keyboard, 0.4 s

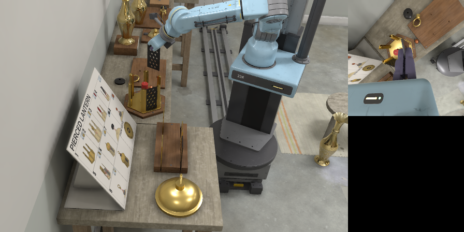R -38 733 1327, -53 79 32, 50 -1 86, 2. Base. Camera 986, 4 63 77, 100 -6 0

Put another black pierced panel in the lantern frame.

> d1 f11 x2
